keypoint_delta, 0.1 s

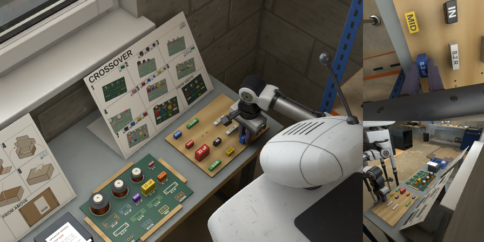R 205 1373 1057, 0 100 0, -70 0 71, 15. Base. Camera 2180, 0 77 63, 100 0 0

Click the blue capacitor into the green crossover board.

R491475494490501510511501489
